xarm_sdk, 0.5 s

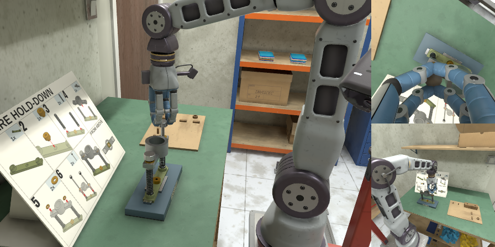R 680 -65 184, -1 1 -100, -50 86 1, 0, tips 19 -3 145, 18 6 145, -18 5 146, -18 -4 146. Base. Camera 491 690 533, 15 -90 -42, -98 -18 3
arm.set_servo_cartesian([680.3, -64.7, 183.7, 179.5, -0.1, -149.8])
arm.set_gripper_position(0)
arm.move_thumb(19.0, -3.3, 145.1)
arm.move_index(18.4, 5.7, 145.2)
arm.move_middle(-18.4, 5.0, 145.6)
arm.move_ring(-18.4, -4.1, 145.6)
base.move(0.0, 0.0, 0.0)

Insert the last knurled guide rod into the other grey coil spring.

arm.set_servo_cartesian([680.3, -64.9, 168.3, 179.6, 0.0, -149.9])
arm.move_thumb(18.6, 28.2, 121.4)
arm.move_index(18.4, -38.3, 109.2)
arm.move_middle(-18.4, -38.9, 108.6)
arm.move_ring(-18.4, 39.8, 107.7)
